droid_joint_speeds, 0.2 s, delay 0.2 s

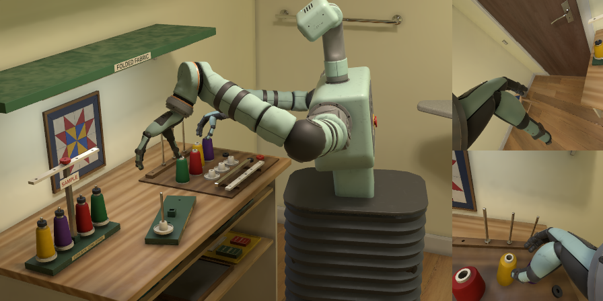R joints 18 63 -9 102 58 -68 99, 547 -422 126, 34 36 -87, 72 -69 0, 47, tips 13 9 104, 18 69 105, 3 69 105. L joints -9 103 42 104 114 -115 97, 409 521 395, 0 0 -100, -71 -71 0, 81, tips 13 10 103, 18 -89 104, 3 -90 105. Torso joints 245. Base. Camera -63 1917 948, 21 -92 -34, -98 -21 -3

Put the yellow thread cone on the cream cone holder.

[0.08, -0.21, -0.13, -0.18, -0.24, 0.11, -0.03, 0.55, 0.000, 0.022, 0.000, 0.000, -0.019, 0.000, 0.000, -0.020, 0.000, 0.00, -0.01, 0.01, 0.01, 0.00, -0.02, 0.01, 0.00, 0.000, 0.000, 0.000, 0.000, 0.000, 0.000, 0.000, 0.000, 0.000, 0.000, 0.000, 0.000, 0.00]
